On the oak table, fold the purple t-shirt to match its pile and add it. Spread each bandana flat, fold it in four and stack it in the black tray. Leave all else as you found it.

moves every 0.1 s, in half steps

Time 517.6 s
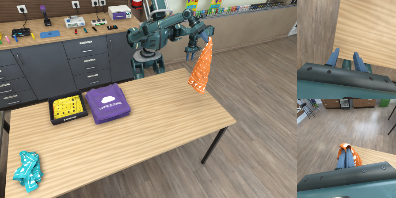C547 R610645517565557451440500420003e513652566 L612735598504599490409500458044e659690659

hold
hold
hold
hold
hold
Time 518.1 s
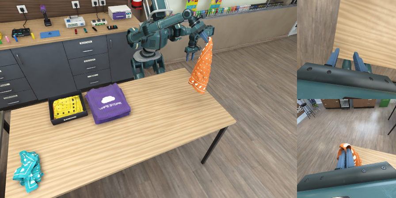C547 R610645517565557451440500420003e513652566 L612735598504599490409500458044e659690659

hold
hold
hold
hold
hold
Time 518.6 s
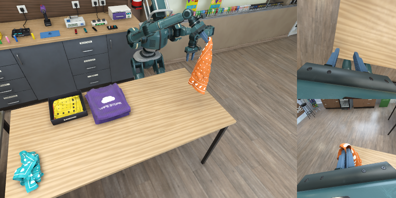C547 R610645517565557451440500420003e513652566 L612735598504599490409500458044e659690659

hold
hold
hold
hold
L501494493495504498500
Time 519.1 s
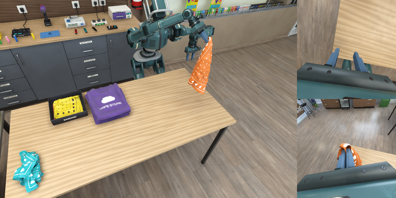C547 R610645517565557451440500420003e513652566 L612735598504599490409500458044e659690659

L503490485487508497500
L504488482483512498500
L505488479480512497500
L504488478479512498500
L502486474479514498497
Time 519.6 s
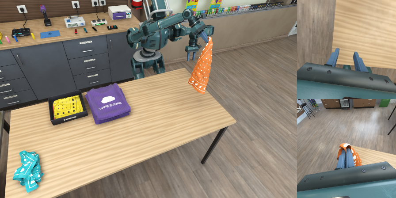C547 R610645517565557451440500420003e513652566 L613732593505596474406496467044e660690662

L503484471477516498500
L505484470474516498500
L504482469474516498500
L503482467473516496500
L502482465473518496500
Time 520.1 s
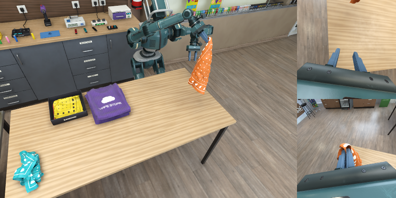C547 R610645517565557451440500420003e513652566 L614727585502588452402493483041e660692668

L502480465471518497500
L503478462470518499500
L503480462470520499497
L502480461471520501500
L500478460472518503500
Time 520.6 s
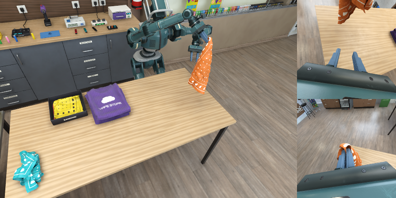C547 R610645517565557451440500420003e513652566 L615722574492571430400493504038e660695674

L500478460471518504500
L500478460471520504500e497504513
L499480458473520505500e499502503
L497478459473518505500e500504496
L496480462475518504500
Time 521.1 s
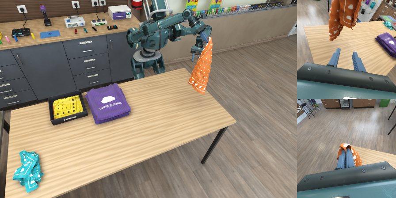C547 R610645517565557451440500420003e513652566 L615716563476550417403492523038e659697676

L496480462475518504500
L496482462477516503500
L496484466479514502500
L497482468479514502500
L497484468479512504497
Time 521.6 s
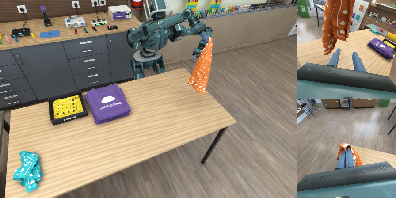C547 R610645517565557451440500420003e513652566 L614711553462531413408497539038e660699671

L498486470481512503500
L498486474485510501500
L499492485491506500500
hold
hold
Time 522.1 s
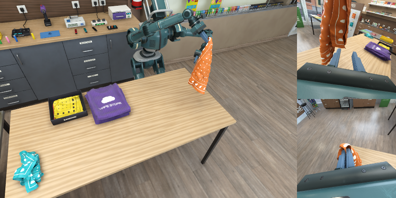C547 R610645517565557451440500420003e513652566 L613708547456521413411500545035e660702666

hold
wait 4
L498500501
hold
hold
hold
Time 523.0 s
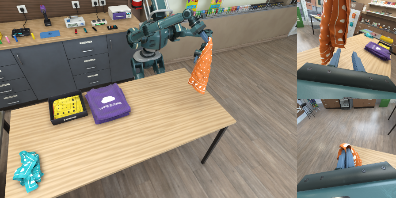C547 R610645517565557451440500420003e513652566 L613708548456521413411500545035e660702666

L497498495498500501500
L494496488
L490496480498500501500
L488494477496500502497
L488494477
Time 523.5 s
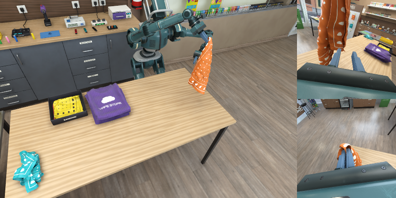C547 R610645517565557451440500420003e513652566 L611707543455519412411500545032e660702662

L488494477496500502500
L487494475496500502500
L487496475496500502500e498490474
L487494475496500502500
L489494479
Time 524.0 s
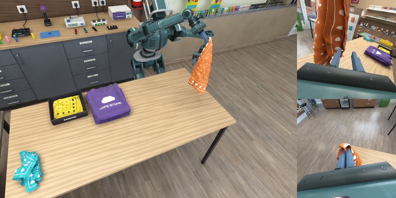C547 R610645517565557451440500420003e513652566 L607706536455515412411500546032e659700655

L490496480498500501497
L492496484
L495498491498500501500
hold
hold
hold
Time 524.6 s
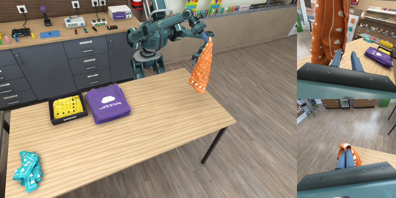C547 R610645517565557451440500420003e513652566 L606705534455514412411500546029e659700651

hold
hold
L499498498505498511500
L498498496510496520500
L495498496512496523500
L495498496512496523500
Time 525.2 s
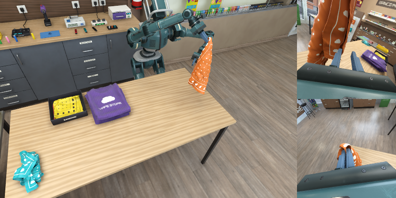C547 R610645517565557451440500420003e513652566 L605705533455514412411484543029e659699651

L498498496512496523500
L498498496511498521500
L495500491506498512500
L494502488
L493502486
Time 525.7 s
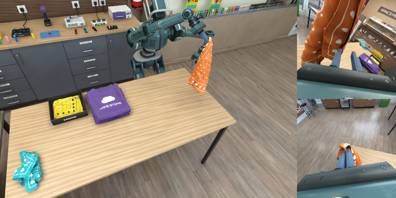C547 R610645517565557451440500420003e513652566 L604705531455514412413471539029e658697648

L494502488
L494502488e494494485
L493502486e494492485
L493502486e496500484
L494502488e497506486
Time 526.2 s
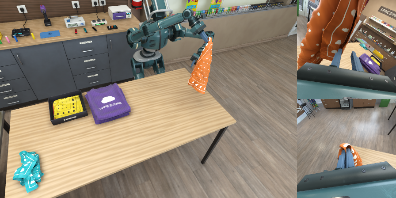C547 R610645517565557451440500420003e513652566 L602705527455514412413471539029e657696644

L494502488e497508486
L493502486e496510484
L493502486e496508484
L494502488e497504486
Le498504492
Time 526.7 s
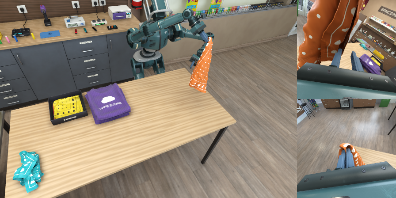C547 R610644517565557451440500420003e513653566 L600706523455514412413472540029e656698640

hold
L502500499
hold
hold
hold
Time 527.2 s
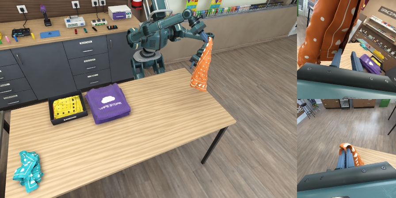C547 R610645517565557451440500420003e513652566 L601706523456514412413471539029e656699640

hold
hold
hold
hold
hold
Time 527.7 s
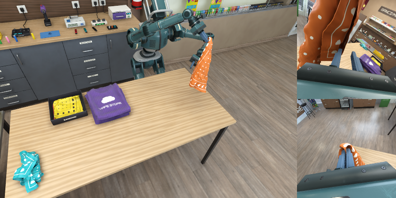C547 R610645517565557451440500420003e513652566 L601706523456514412413472539029e656699640

hold
hold
hold
hold
hold
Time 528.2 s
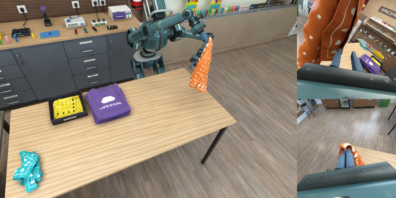C547 R610645517565557451440500420003e513652566 L601706523456514412413472539029e656699640

hold
hold
hold
hold
hold
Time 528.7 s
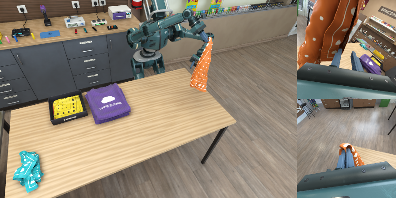C547 R610645517565557451440500420003e513652566 L601706523456514412413472539029e656699640

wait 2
L498502501
L496504502
L496504502
L497502504
L497502504
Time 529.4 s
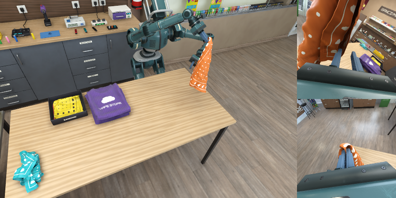C547 R610645517565557451440500420003e513652566 L600707524455514412413472540029e656700640

L496504502
hold
hold
hold
hold
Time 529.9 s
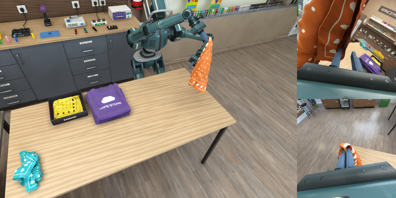C547 R610645517565557451440500420003e513652566 L599707524455514412413472540029e656701640

hold
hold
L500498500
hold
hold
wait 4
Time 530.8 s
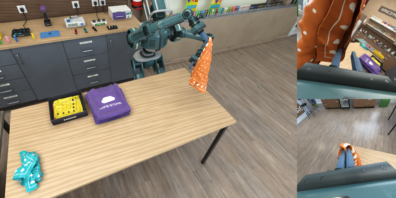C547 R610645517565557451440500420003e513652566 L599707524455514412413472540029e656701640

L501506497
L500510496
L497512495
L497510495
L498510496
